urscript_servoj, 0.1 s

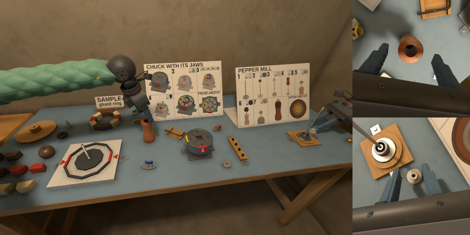R joints 61 59 -50 74 -70 95 98, 839 -527 900, -6 62 -79, 100 9 0, 37. L joints 96 66 -88 130 -90 80 -155, 623 251 993, 20 -17 -96, -64 -77 0, 78. Torso joints 579. Base. Head 12 36. Camera 147 17 1354, 79 17 -59, 21 -98 0
servoj([1.0616, 1.0258, -0.8713, 1.2867, -1.2253, 1.6608, 1.7112]) # right
rq_move(169) # right
servoj([1.6770, 1.1467, -1.5353, 2.2677, -1.5685, 1.3974, -2.7086]) # left
rq_move(74) # left
set_torso([0.579])
set_base([0.000, 0.000, 0.0000])
set_head([0.2072, 0.6233])

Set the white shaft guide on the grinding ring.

servoj([1.0433, 1.0234, -0.8748, 1.2804, -1.2294, 1.6447, 1.6939]) # right
rq_move(173) # right
set_base([0.000, 0.000, 0.0002])
